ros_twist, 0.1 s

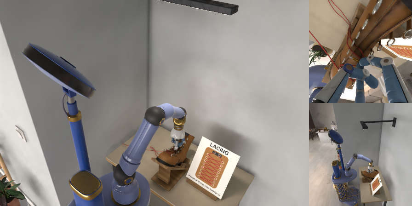R 478 -40 1031, -13 -6 -99, 1 -100 6, 11, tips 0 27 97, 7 2 133, -6 2 134. Base. Camera -517 -618 2174, 65 50 -57, 62 -79 2

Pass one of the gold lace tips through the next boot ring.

twist: {linear: {x: 0.002, y: 0.002, z: -0.005}, angular: {x: 0.00, y: 0.01, z: -0.03}}
gripper: {position: 0.000}
thumb: {thumb_x: 0.000, thumb_y: 0.000, thumb_z: 0.000}
index: {index_x: 0.000, index_y: 0.000, index_z: 0.000}
middle: {middle_x: 0.000, middle_y: 0.000, middle_z: 0.000}
cmd_vel: {linear: {x: 0.000, y: 0.000}, angular: {z: 0.00}}
